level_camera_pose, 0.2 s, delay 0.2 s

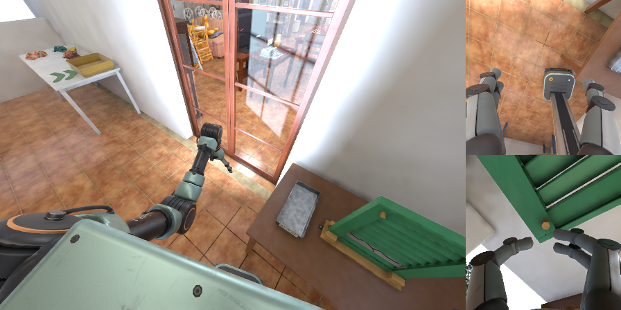R 753 586 3, 62 0 79, -70 -46 55, 28, tips 0 -23 130, 12 22 131, -12 22 131. L -84 648 463, 0 100 0, 96 0 -29, 126, tips 0 75 145, 12 -74 147, -12 -74 147. Base. Head 17 50. Camera 980, 0 77 64, 100 0 0
R688647251562500579430454555028t500500500i500500500m500500500 L479662366500600500596500471126t500500500i500500500m500500500 B500500500 E500500

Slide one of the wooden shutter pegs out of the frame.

R692647256562500579430455555028
